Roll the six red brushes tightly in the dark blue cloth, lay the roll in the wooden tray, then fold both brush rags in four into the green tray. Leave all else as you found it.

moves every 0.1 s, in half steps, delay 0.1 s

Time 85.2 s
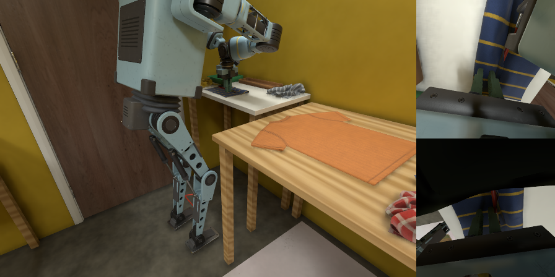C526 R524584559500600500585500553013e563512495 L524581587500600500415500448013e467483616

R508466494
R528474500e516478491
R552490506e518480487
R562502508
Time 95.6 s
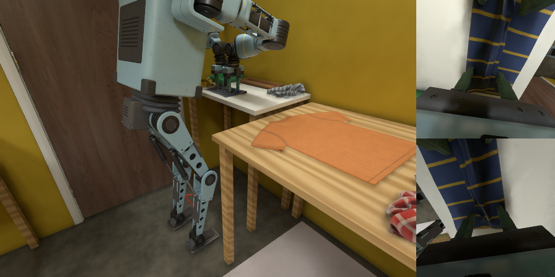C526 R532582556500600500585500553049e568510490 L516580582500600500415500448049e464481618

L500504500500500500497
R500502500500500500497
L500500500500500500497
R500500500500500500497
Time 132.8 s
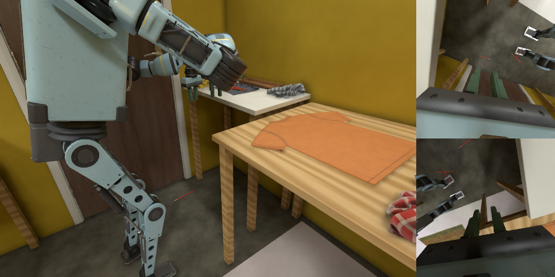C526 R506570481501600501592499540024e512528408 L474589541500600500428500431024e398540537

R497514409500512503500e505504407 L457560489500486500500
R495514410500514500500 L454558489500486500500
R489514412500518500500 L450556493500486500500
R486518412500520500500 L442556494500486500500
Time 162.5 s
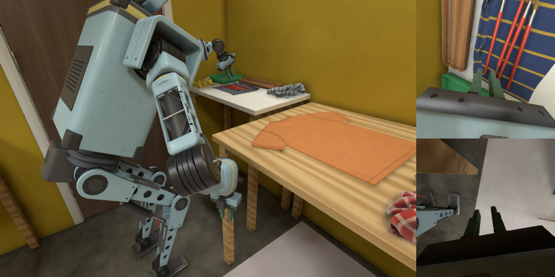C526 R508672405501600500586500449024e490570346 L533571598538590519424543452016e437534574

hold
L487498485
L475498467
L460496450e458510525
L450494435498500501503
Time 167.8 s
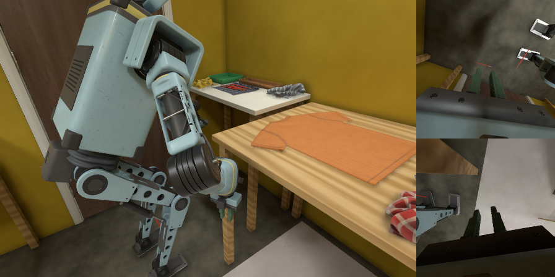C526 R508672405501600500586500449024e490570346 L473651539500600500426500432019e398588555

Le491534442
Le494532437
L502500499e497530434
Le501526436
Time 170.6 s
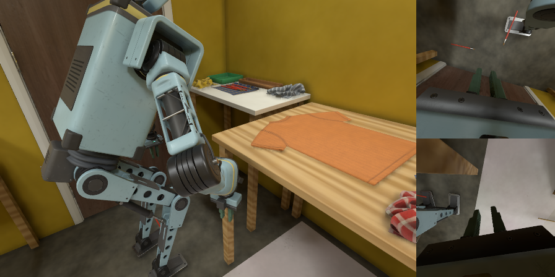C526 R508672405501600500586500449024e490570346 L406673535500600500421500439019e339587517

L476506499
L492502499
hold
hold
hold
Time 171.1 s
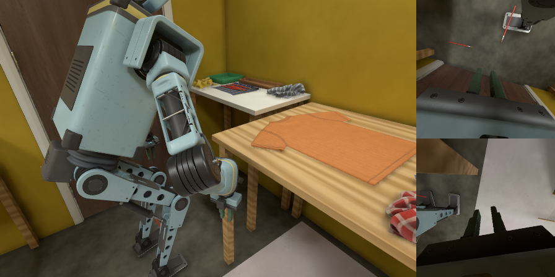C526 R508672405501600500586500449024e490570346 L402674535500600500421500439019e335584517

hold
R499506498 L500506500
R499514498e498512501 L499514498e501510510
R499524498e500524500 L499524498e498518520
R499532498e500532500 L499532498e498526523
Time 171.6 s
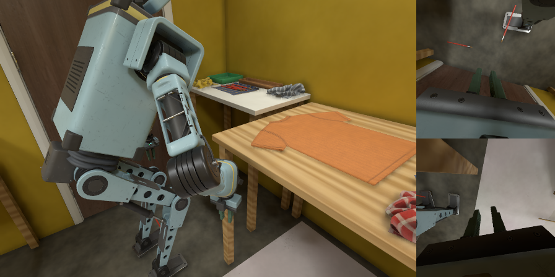C526 R508675404500600500586500449024e489573347 L402677534500600500421500439019e335586519

R500540500e498538501 L500540500e500530521
R500546500500500500500e497544505 L500546500e504534520
R500552500e496546508 L498552501e507536518
R500548500e500542506 L499546498498500501500e506536513
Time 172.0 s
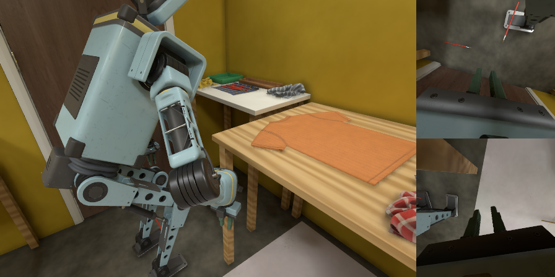C526 R508684404500600500586500449024e489580347 L402686534500600500421500439019e335591522

R500540500e500538503 L500540500e503534513
R500538500e501538502 L500540500e502534512
R500540500e501540502 L498542501e502536512
R500542500e503540503 L500542500e502536512
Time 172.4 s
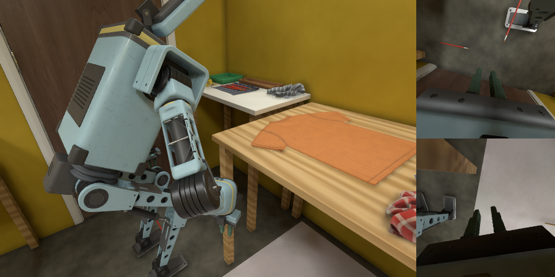C526 R508694404500600500586500449024e489589348 L402696534499600499421499439019e336599525

R500544500498500501500e501540504 L500542500e503536510
R500542500e501540504 L500540500e503536510
R500538500e503536500 L500538500e501534510
R500538500e503536500 L500540500e502536512
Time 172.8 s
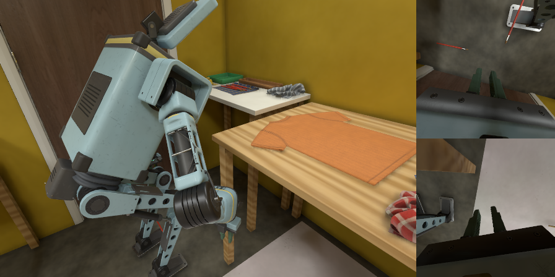C526 R508703404500600499586500449024e489598349 L402705534499600499421499439019e337607527

R500544500e501540502 L500544500e503538510
R501540502e503538500 L501538502e502536512
R503540500e503536500 L501538502e502536512
R502540499e503536500 L500540500e502536512
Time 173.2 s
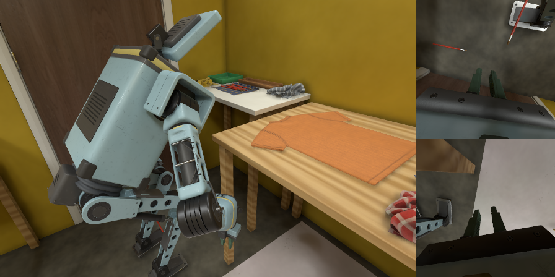C526 R508712404500600499586500449024e490606349 L402714534500600500421499439019e337615530

R500540500e503536500 L500540500e502536512
R498540501e503538500 L500540500e502538512
R500542500e503540500 L503542500e503538513
R502542499502500499500e503538500 L503542500e504538515
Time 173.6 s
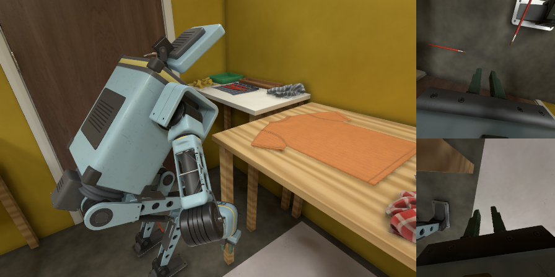C526 R508721404500600499586500449024e490615349 L402723534499600499421499439019e338623532

R501540502e503536500 L501540502e502536514
R501536502e503536500 L500536503e502534514
R501530502e504532499 L501530502502500499500e500530516
R501524502e503526497 L502524499e499524517
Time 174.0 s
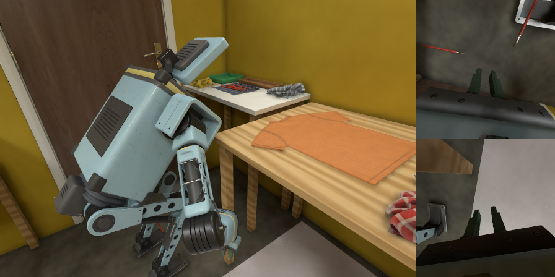C526 R508729404500600500586500449024e491623349 L402732535500600500421500439019e339632535

R501514502 L500514500e502514514
Le502502509
hold
hold
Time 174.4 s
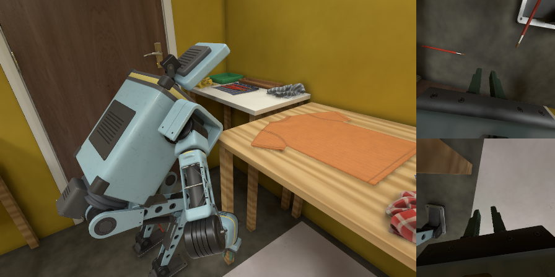C526 R508732405500600500586500449024e491626349 L402734535500600500421500439019e339635538

hold
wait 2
Le506498523
Le510494543
Le514492548
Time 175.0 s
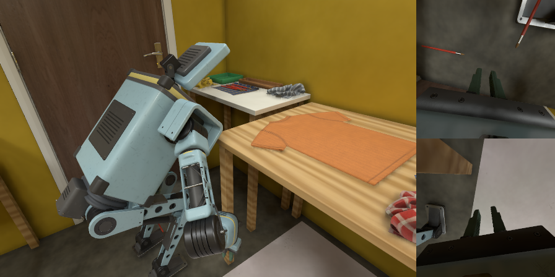C526 R508732405500600500586500449024e491627349 L402734535500600500421500439019e339634540

Le513492544
L499504496e513496534
L499510480e508504509
L496518461497502500500e503512482
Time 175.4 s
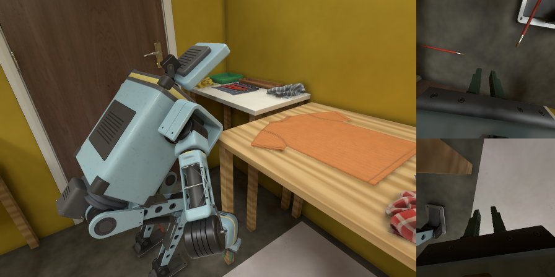C526 R508732405500600500586500449024e491626349 L402735534500600500421501439019e342633549

L495528439496506498500
L493538420495506497500
L495540416495506497500
L493540417495506497500
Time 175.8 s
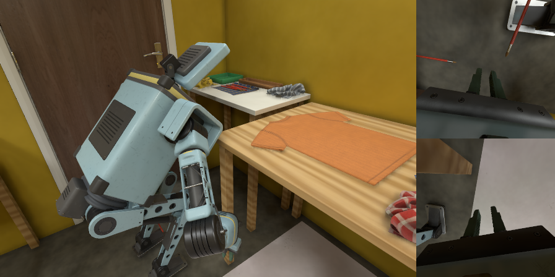C526 R508732405500600500586500449024e491626349 L401740522502600498419500442019e343637542

L494546419495504497500
L496548427497502497500
L498544444499502498500
L497534466
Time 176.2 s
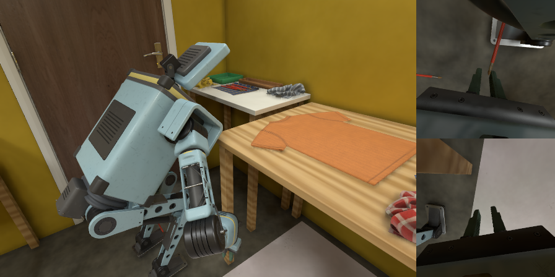C526 R508732405500600500586500449024e491626349 L400750504504600494417500444019e345644530

L500518484
hold
hold
L500500503
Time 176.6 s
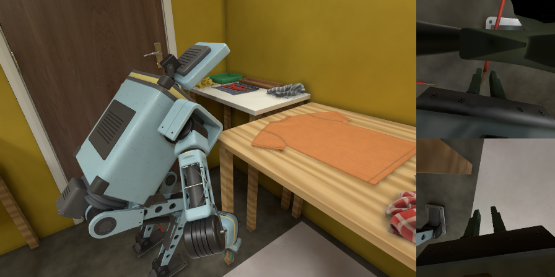C526 R508732405500600500586500449024e491626349 L400755499504600494417500445019e347646525

L500506503
L498512504
L497518503
L495522504
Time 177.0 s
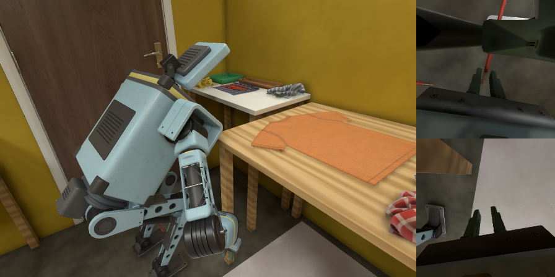C526 R508732405500600500586500449024e491626349 L399757500504600494417500445019e347647526

L497518503
L497512503
L498506501
hold
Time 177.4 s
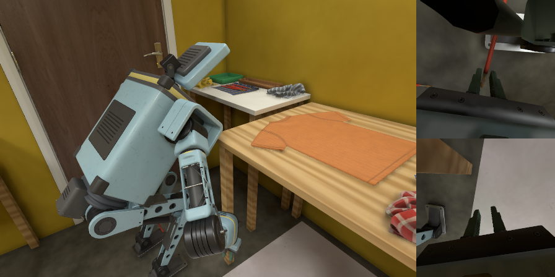C526 R508732405500600500586500449024e491626349 L399760501504600494417500445019e349648525

hold
L500500500500500500495
hold
L500500500500500500495
hold
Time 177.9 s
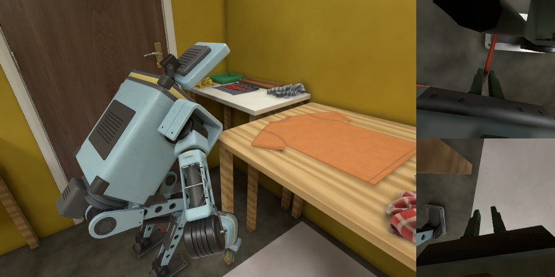C526 R508732405500600500586500449024e491626349 L399760501504600494417500445010e349648525

L500500500500500500497
hold
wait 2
L498498501
L500492503
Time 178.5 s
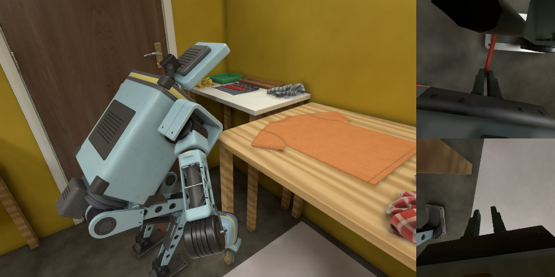C526 R508732405500600500586500449024e491626349 L399760501504600494417500445009e349648525

L498486504
L497484505
L497486505
L497490503
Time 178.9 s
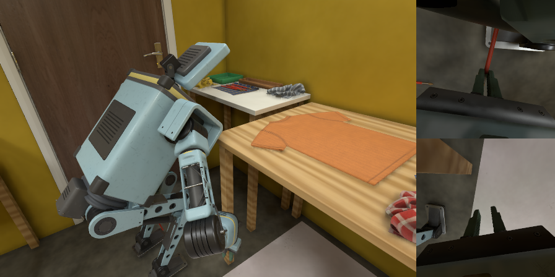C526 R508732405500600500586500449024e491626349 L398757502504600494417500445009e347646527

hold
hold
hold
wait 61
L496498514500496500500
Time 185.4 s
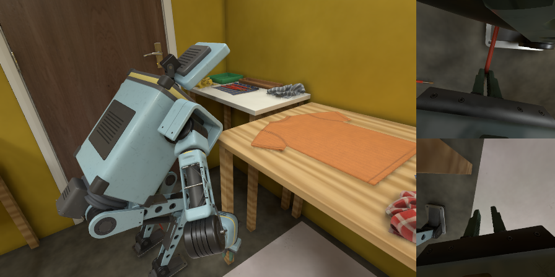C526 R508732405500600500586500449024e491626349 L398756502504600494417500445009e347646527

L492496531500492500500
L485494547500488500500
L481494558500486500500
L483492564500484500500
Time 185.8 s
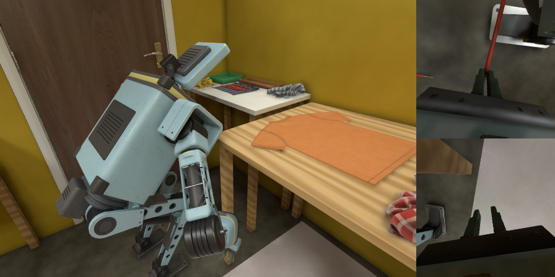C526 R508732405500600500586500449024e491626349 L396755508504600494420500440009e345644530

L486490564500484500500
L494486558500480500500
L501484548501476502500
L507484536503470503500
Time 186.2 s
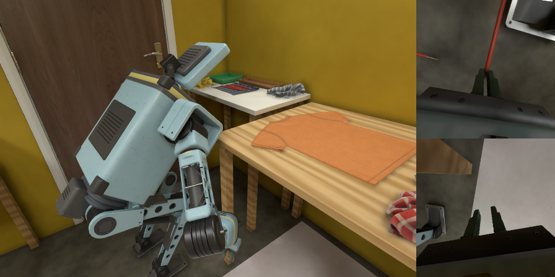C526 R508732405500600500586500449024e491626349 L393753522505600495428500430009e343639538

L511486525503466503500
L514484520501466502500
L515484521500466503500
L518482519501466504500
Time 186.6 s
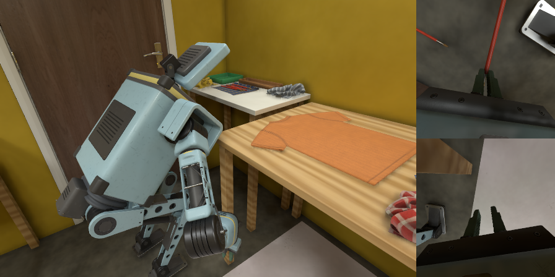C526 R508732405500600500586500449024e491626349 L395750528504600497447500415009e341638537

L520482517503466503500
L518480516503464503500
L518480516503464503500
L521480516503466503500
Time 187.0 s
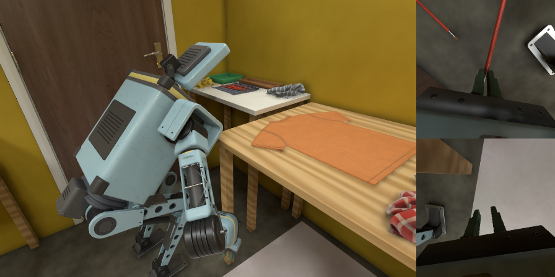C526 R508732405500600500586500449024e491626349 L400745532502600499475500403009e341639533

L520478515500466503500
L524470516500468503500
L530464517501472502500
L535456520500476500500
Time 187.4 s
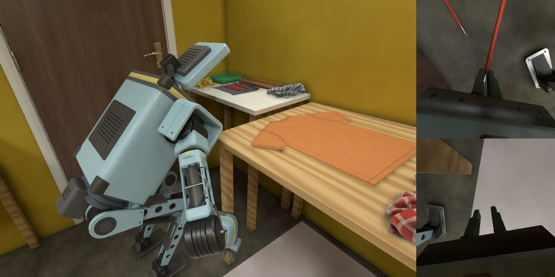C526 R508732405500600500586500449024e491626349 L404740535500600500497500400009e341640531

L537450519500478500500
L538446518500478500500
L537446516500478500500
L537446516500478500500
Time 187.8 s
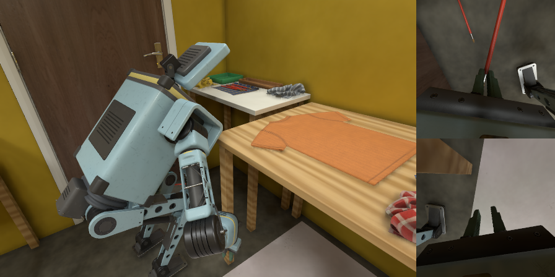C526 R508732405500600500586500449024e491626349 L413728540500600500518500402009e343642530

L537448516501480502500
L530458514500484500500
L521470509500488500500
L509486505
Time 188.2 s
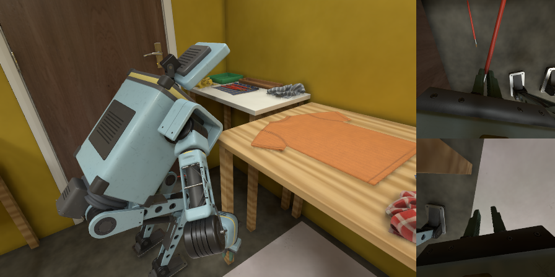C526 R508732405500600500586500449024e491626349 L420718543500600500530500405009e346644530

L504496502
L500500500
hold
hold
hold
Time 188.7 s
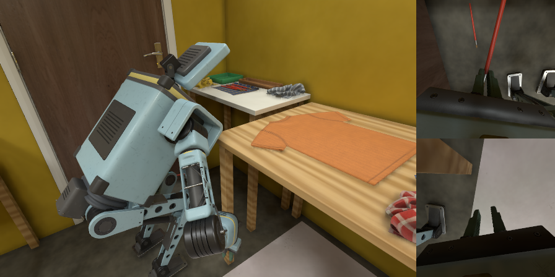C526 R508732405500600500586500449024e491626349 L421716543500600500533500406009e347645529

R500498500 L500498500
R500492500e496492498 L500490500e498492501
R503480500502500499500e493484498 L500480500e498482501
R501472502e493476498 L501472502e499474498
R501464502e494468500 L501464502502498499500e499466498
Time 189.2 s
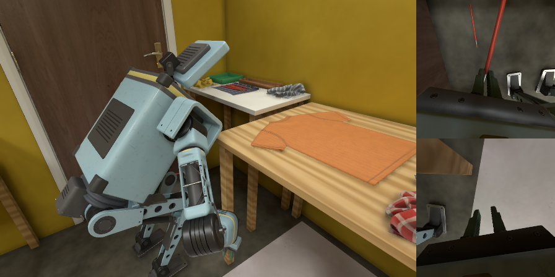C526 R508729405501600501586500449024e491625349 L421713543500600500533500406009e346643530

R501454502e495462497 L501454502e497460500
R501446502e496456493 L500448500e498458501
R500450500e496458495 L501450502e500460500
R500458500e496462498 L501456502e502460499
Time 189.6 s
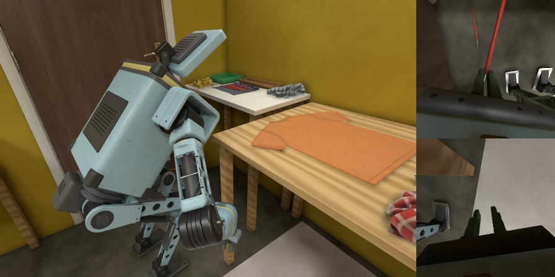C526 R509718405501600501586500449024e490616348 L421702544500600501534501406009e346635530

R500460500e494464500 L500460500e500460497
R501460502e494464500 L502460499e500460497
R500460500e494464500 L502460499e500460497
R500458500e496462498 L500458500e499460498
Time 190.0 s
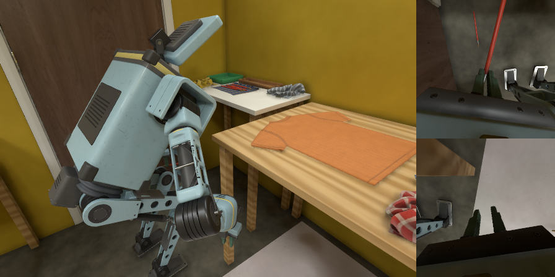C526 R509708405501600501586500449024e488606348 L422692544500600501534501406009e346624529

R500458500e496462498 L500458500e497460500
R500460500e496464498 L500462500e499460498
R500460500e496462498 L500460500e499460498
R500458500e496462498 L500458500e499460498
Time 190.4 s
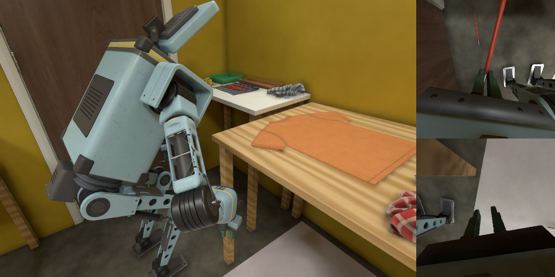C526 R509700405501600501586500449024e488599347 L421684544500600501534501406009e346617529

R500458500e496462498 L500458500e497460500
R499462498e496464498 L499462498e499462498
R499462498e497464500 L499464498e499462498
R498460501e499462498 L500460500e500462500
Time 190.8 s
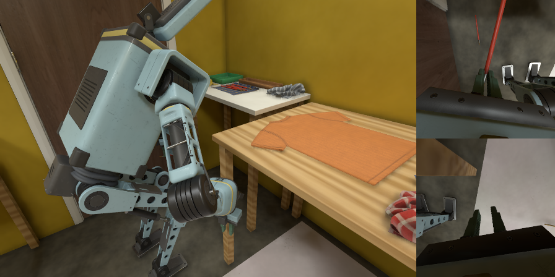C526 R509690405501600501586500449024e487589347 L421674544500600501534501406009e346607529

R500460500e499462498 L500458500e500462500
R500460500e499464498 L500460500e498462501
R499460498e497462497 L500460500e498462501
R499458498e497462497 L500458500e498462501
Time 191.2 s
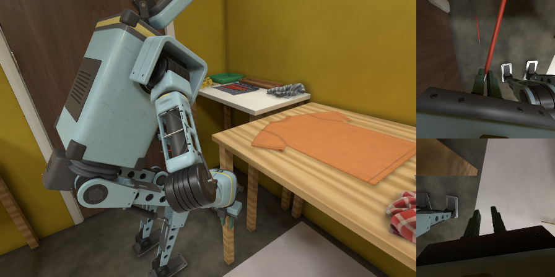C526 R509682405501600501586500449024e486583347 L421666544500600501534501406009e346600529

R500460500e499464498 L499460498e498464501
R500464500e500466500 L499466498e498464501
R499474498e497470503 L498474501498500501500e503464500
R499484498e497480503 L497484500e503476500
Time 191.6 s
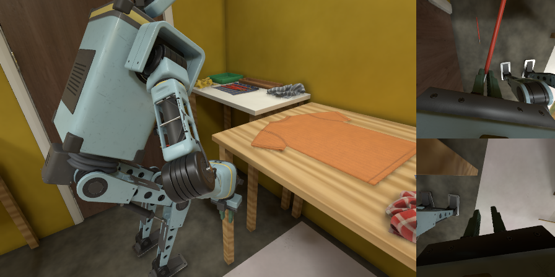C526 R509673405501600501586500449024e486575346 L421658543500600501534501406009e346592529

R497492500
hold
hold
hold
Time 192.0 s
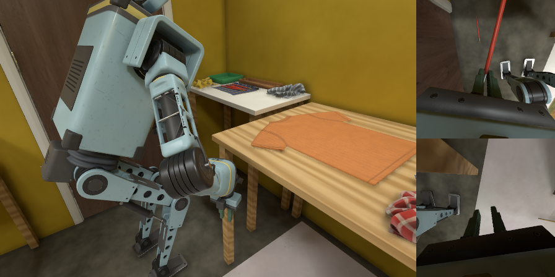C526 R508672405501600501586500449024e485572346 L421656543500600500534500406009e346589529

hold
L515488503500508500500
L532478507500518500500
L550468510500528500500
L563460513500534500500
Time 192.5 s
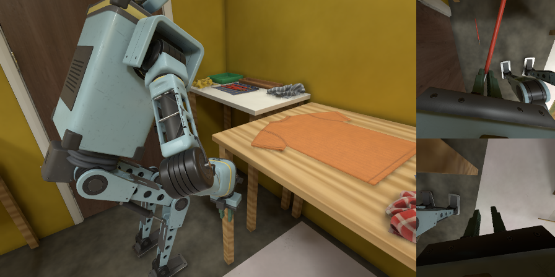C526 R508672405501600501586500449024e485572346 L424654544500600500528500404009e349590531

L568454513500536500500
L570454515499536498500
L570454515499536498500
L568456513500538500500
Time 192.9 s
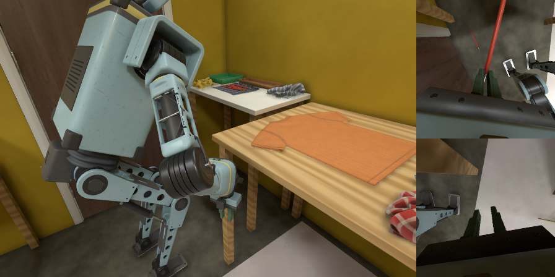C526 R508672405501600501586500449024e485572346 L439645547500600500501500400009e362592540

L567454509500538500500
L568452503500536500500
L566448497503534497500
L563446489505532493500
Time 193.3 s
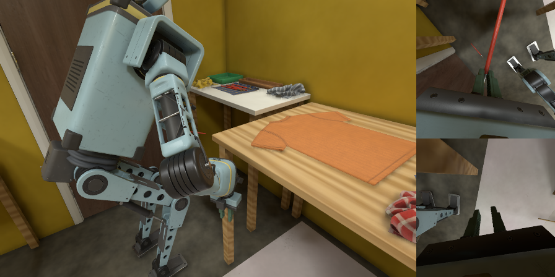C526 R508672405501600501586500449024e485572346 L454634549500600500473500404009e377592548

L561444483508532491500e559486526
L562442477508532491500e561468548
L560442478508530494500e564452561
L560442478508530494500e567444561
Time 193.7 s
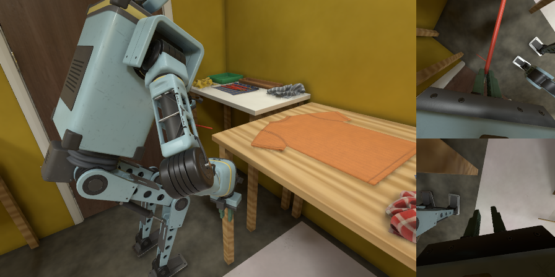C526 R508672405501600501586500449024e485572346 L467622545506600505450507414009e391589555

L556440477506532492500e566440557
L550436479506532492500e562434552
L544430484509526489500e556432545
L536422490511518488500e548430541
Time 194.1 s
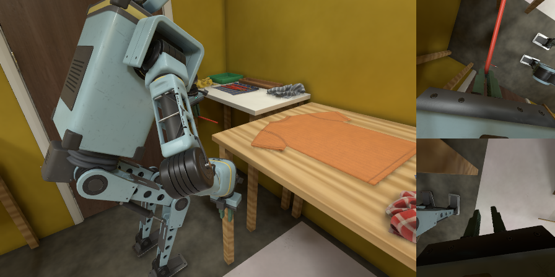C526 R508672405501600501586500449024e485572346 L481607539514599510430517431009e409572570

L525418495511514488500e538422542
L517416499511510485500e529416541
L514416501511508485500e525416536
L515416503513510487500e523424528
